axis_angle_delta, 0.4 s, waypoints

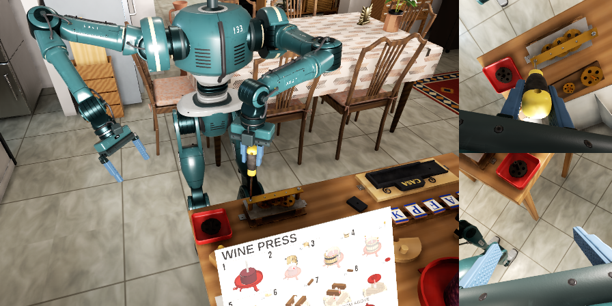R 339 -351 176, 36 37 -86, 71 -71 -1, 110. L 491 -10 244, 1 1 -100, 63 78 1, 33. Base. Camera 1154 -261 816, -76 21 -61, 28 96 -1

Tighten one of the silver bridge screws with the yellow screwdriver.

right position: 0.0 0.0 0.1; rotation: -0.23 0.12 0.97 0.8
left position: 0.1 0.0 0.2; rotation: 0.00 0.00 1.00 52.3; gripper: 0.0
base: 0.0 0.0 0.0
